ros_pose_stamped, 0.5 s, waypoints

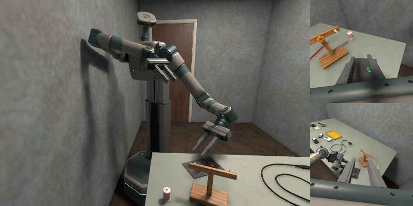R 385 463 413, 30 80 -52, 94 -35 0, 39. L 402 643 84, 78 -27 -56, -33 -94 -1, 39. Camera 1018 867 503, -75 -60 -27, -62 78 -1
right_pose: {position: {x: 0.3846, y: 0.4628, z: 0.4134}, orientation: {x: -0.717, y: -0.499, z: -0.400, w: 0.279}}
right_gripper: {position: 0.0386}
left_pose: {position: {x: 0.4022, y: 0.6429, z: 0.0840}, orientation: {x: 0.871, y: -0.151, z: 0.462, w: 0.074}}
left_gripper: {position: 0.0391}

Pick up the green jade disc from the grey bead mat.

right_pose: {position: {x: 0.4021, y: 0.4696, z: 0.3125}, orientation: {x: -0.714, y: -0.508, z: -0.395, w: 0.278}}
left_pose: {position: {x: 0.3875, y: 0.6265, z: 0.0511}, orientation: {x: 0.857, y: -0.229, z: 0.446, w: 0.120}}
